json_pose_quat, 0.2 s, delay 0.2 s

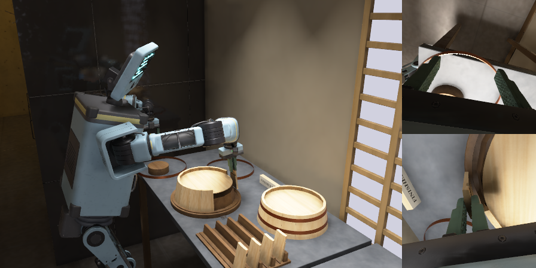R 579 -137 135, 12 -1 -99, -99 3 -12, 10. L 372 500 131, 0 -2 -100, 100 2 0, 88. Base. Camera -301 -1572 884, 42 85 -32, 89 -45 -1
{"right": {"position": [0.579, -0.137, 0.135], "rotation": [0.041, -0.696, 0.715, -0.046], "gripper": 0.010}, "left": {"position": [0.372, 0.500, 0.131], "rotation": [0.005, 0.701, 0.714, -0.007], "gripper": 0.088}, "base": [0.000, 0.000, 0.000]}

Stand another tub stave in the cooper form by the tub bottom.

{"right": {"position": [0.570, -0.137, 0.131], "rotation": [0.043, -0.696, 0.715, -0.042], "gripper": 0.000}}
